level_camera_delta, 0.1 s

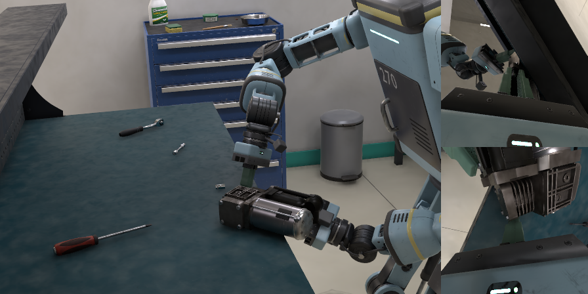R 26 660 1466, -26 91 -33, -52 -42 -74, 0. L 126 690 1425, -89 -37 27, -44 48 -76, 14. Base. Camera 697, -2 34 94, 100 5 0

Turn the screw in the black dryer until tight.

R501500499 L501499502547520487510 B500500500
